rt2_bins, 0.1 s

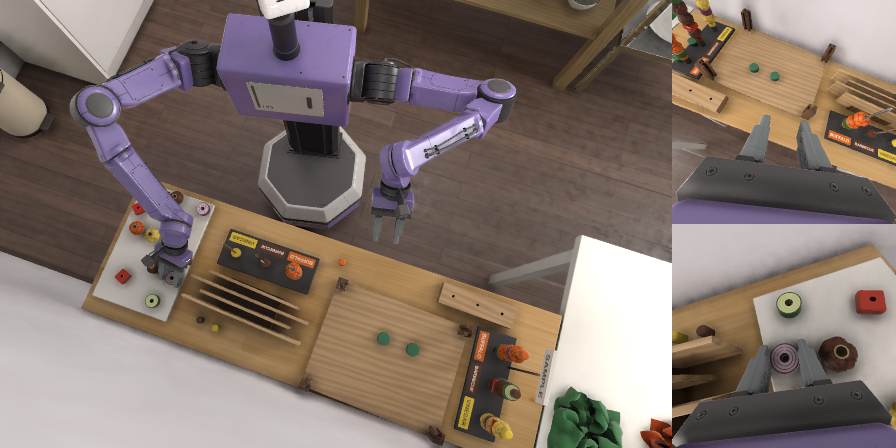R 629 -295 33, 63 -23 -74, -34 -94 0, 38. L 473 301 249, 67 0 -74, 0 -100 0, 39. Base. Camera 701 207 1303, -23 -3 -97, -12 99 0

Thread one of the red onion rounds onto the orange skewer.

0 127 136 142 128 128 130 154 128 128 128 128 128 128 150 128 128 128
